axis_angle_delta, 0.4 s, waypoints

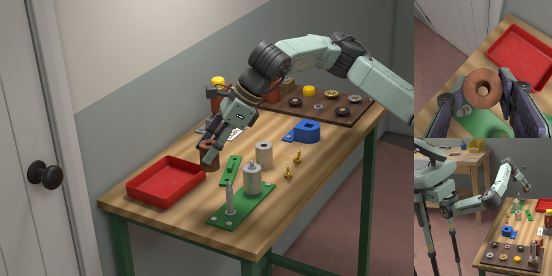R 635 405 154, 41 42 -81, 71 -70 0, 42. Base. Camera -223 1352 867, 59 -65 -47, -76 -64 -7

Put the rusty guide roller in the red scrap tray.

position: 13.8 -0.9 -4.3; rotation: 0.01 -0.02 -1.00 9.6; gripper: 3.3
base: 0.0 0.0 0.0
